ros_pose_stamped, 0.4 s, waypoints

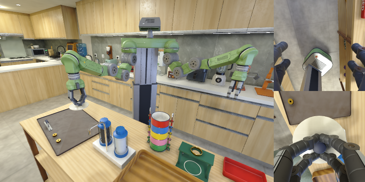R 517 -548 298, 0 0 -100, -50 87 0, 0, tips 19 -4 146, 18 6 146, -18 5 147, -18 -5 147. L 599 426 335, 0 0 -100, 60 -80 0, 115, tips 19 66 147, 18 -65 147, -18 -65 147, -18 65 147. Base. Camera 1241 -318 642, -92 15 -37, 16 99 1
right_pose: {position: {x: 0.5174, y: -0.5478, z: 0.2977}, orientation: {x: 0.257, y: -0.966, z: 0.002, w: 0.001}}
right_gripper: {position: 0.0000}
right_thumb: {thumb_x: 0.0185, thumb_y: -0.0045, thumb_z: 0.1461}
right_index: {index_x: 0.0184, index_y: 0.0061, index_z: 0.1463}
right_middle: {middle_x: -0.0184, middle_y: 0.0052, middle_z: 0.1468}
right_ring: {ring_x: -0.0184, ring_y: -0.0053, ring_z: 0.1468}
left_pose: {position: {x: 0.5988, y: 0.4259, z: 0.3348}, orientation: {x: -0.950, y: -0.313, z: 0.000, w: 0.000}}
left_gripper: {position: 0.1150}
left_thumb: {thumb_x: 0.0187, thumb_y: 0.0656, thumb_z: 0.1469}
left_index: {index_x: 0.0184, index_y: -0.0654, index_z: 0.1471}
left_middle: {middle_x: -0.0184, middle_y: -0.0655, middle_z: 0.1471}
left_ring: {ring_x: -0.0184, ring_y: 0.0653, ring_z: 0.1465}
base: {forward: 0.0000, left: 0.0000, turn_left: 0.000}

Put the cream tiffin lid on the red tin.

right_pose: {position: {x: 0.5960, y: -0.4156, z: 0.3366}, orientation: {x: 0.192, y: -0.981, z: 0.001, w: -0.001}}
right_thumb: {thumb_x: 0.0180, thumb_y: 0.0084, thumb_z: 0.1393}
right_index: {index_x: 0.0184, index_y: -0.0137, index_z: 0.1355}
right_middle: {middle_x: -0.0184, middle_y: -0.0157, middle_z: 0.1350}
right_ring: {ring_x: -0.0184, ring_y: 0.0156, ring_z: 0.1349}
left_pose: {position: {x: 0.5986, y: 0.4262, z: 0.3349}, orientation: {x: -0.950, y: -0.314, z: 0.000, w: 0.000}}
left_thumb: {thumb_x: 0.0187, thumb_y: 0.0656, thumb_z: 0.1470}
left_index: {index_x: 0.0184, index_y: -0.0652, index_z: 0.1471}
left_middle: {middle_x: -0.0184, middle_y: -0.0653, middle_z: 0.1471}
left_ring: {ring_x: -0.0184, ring_y: 0.0654, ring_z: 0.1464}
base: {forward: 0.0000, left: -0.0001, turn_left: 0.000}
